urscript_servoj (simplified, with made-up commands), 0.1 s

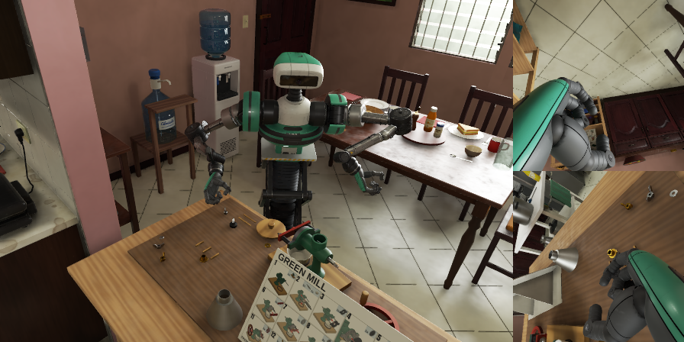R joints -15 59 13 129 27 -39 145, 527 -303 175, 76 64 -14, 52 -72 -47, 16, tips 17 25 106, 17 69 107, 6 44 74, -10 40 66, -22 39 59. L joints 118 58 -124 129 54 -113 -30, 394 373 180, 18 98 0, -15 2 99, 18, tips 17 -24 107, 17 -70 108, 6 -44 74, -9 -40 66, -21 -39 60. Torso joints 250. Base. Camera 1700 -208 1026, -85 2 -52, 0 100 4
right: servoj([-0.2626, 1.0365, 0.2184, 2.2477, 0.4663, -0.6746, 2.5346])
right: rq_move(213)
right: set_thumb([0.017, 0.025, 0.106])
right: set_index([0.017, 0.069, 0.107])
right: set_middle([0.006, 0.044, 0.074])
right: set_ring([-0.010, 0.040, 0.066])
right: set_little([-0.022, 0.039, 0.059])
left: servoj([2.0545, 1.0180, -2.1709, 2.2535, 0.9511, -1.9720, -0.5156])
left: rq_move(206)
left: set_thumb([0.017, -0.024, 0.107])
left: set_index([0.017, -0.070, 0.108])
left: set_middle([0.006, -0.044, 0.074])
left: set_ring([-0.009, -0.040, 0.066])
left: set_little([-0.021, -0.039, 0.060])
set_torso([0.250])
set_base([0.000, 0.000, 0.0000])

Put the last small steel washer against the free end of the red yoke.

right: servoj([-0.2752, 1.1380, 0.2409, 2.2195, 0.5044, -0.7562, 2.5072])
right: set_little([-0.021, 0.039, 0.059])
left: servoj([2.0577, 1.0197, -2.1693, 2.2553, 0.9526, -1.9740, -0.5174])
left: set_ring([-0.010, -0.040, 0.066])
set_torso([0.249])
set_base([0.000, 0.000, 0.0004])
